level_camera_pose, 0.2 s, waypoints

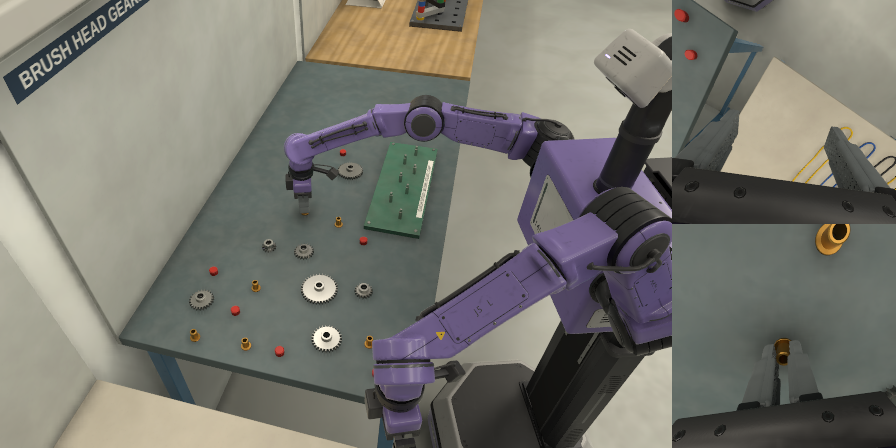R -106 1036 1103, 0 100 0, 6 0 -100, 15. L 81 823 354, 0 100 0, 14 0 -99, 94. Base. Camera 1063, -1 71 70, 100 1 0
R473759526500600500506500400015 L520706338500600500514500401094 B500500500

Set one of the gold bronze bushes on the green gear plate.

R474755526500600500506500400000
